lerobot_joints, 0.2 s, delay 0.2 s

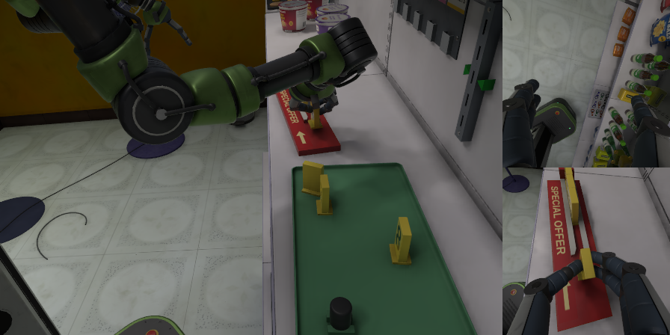R joints 14 14 81 47 -107 19, 610 -200 1042, 54 39 -75, 73 -67 17, 6, tips 0 -12 144, 12 11 146, -12 11 146. L joints 33 29 67 41 -74 106, 640 497 1053, 14 3 -99, 82 -56 10, 126, tips 0 75 145, 12 -74 147, -12 -74 147. Torso joints 841. Base. Camera 7 -724 1438, 50 65 -57, 75 -66 -10
{"right_j1.pos": 14.2, "right_j2.pos": 14.1, "right_j3.pos": 81.1, "right_j4.pos": 46.6, "right_j5.pos": -106.9, "right_j6.pos": 19.3, "right_grip.pos": 5, "right_thumb_x.pos": 0.0, "right_thumb_y.pos": -11.9, "right_thumb_z.pos": 144.0, "right_index_x.pos": 11.5, "right_index_y.pos": 11.4, "right_index_z.pos": 145.9, "right_middle_x.pos": -11.5, "right_middle_y.pos": 10.9, "right_middle_z.pos": 146.2, "left_j1.pos": 33.4, "left_j2.pos": 28.9, "left_j3.pos": 66.8, "left_j4.pos": 41.2, "left_j5.pos": -73.8, "left_j6.pos": 106.2, "left_grip.pos": 100, "left_thumb_x.pos": 0.0, "left_thumb_y.pos": 75.2, "left_thumb_z.pos": 145.4, "left_index_x.pos": 11.5, "left_index_y.pos": -74.1, "left_index_z.pos": 146.5, "left_middle_x.pos": -11.5, "left_middle_y.pos": -74.1, "left_middle_z.pos": 146.5, "t1.pos": 841.0, "forward.pos": 0.0, "left.pos": 0.0, "turn_left.pos": 0.0}

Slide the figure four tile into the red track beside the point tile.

{"right_j1.pos": 12.4, "right_j2.pos": 15.5, "right_j3.pos": 77.1, "right_j4.pos": 46.3, "right_j5.pos": -104.3, "right_j6.pos": 19.1, "right_grip.pos": 0, "right_thumb_x.pos": 0.0, "right_thumb_y.pos": 14.3, "right_thumb_z.pos": 129.0, "right_index_x.pos": 11.5, "right_index_y.pos": -12.2, "right_index_z.pos": 133.2, "right_middle_x.pos": -11.5, "right_middle_y.pos": -13.1, "right_middle_z.pos": 133.2, "left_j1.pos": 33.4, "left_j2.pos": 28.9, "left_j3.pos": 66.7, "left_j4.pos": 41.2, "left_j5.pos": -73.7, "left_j6.pos": 106.2, "left_grip.pos": 100, "left_thumb_x.pos": 0.0, "left_thumb_y.pos": 75.2, "left_thumb_z.pos": 145.4, "left_index_x.pos": 11.5, "left_index_y.pos": -74.1, "left_index_z.pos": 146.5, "left_middle_x.pos": -11.5, "left_middle_y.pos": -74.1, "left_middle_z.pos": 146.5, "t1.pos": 841.0, "forward.pos": -0.1, "left.pos": 0.3, "turn_left.pos": 0.0}
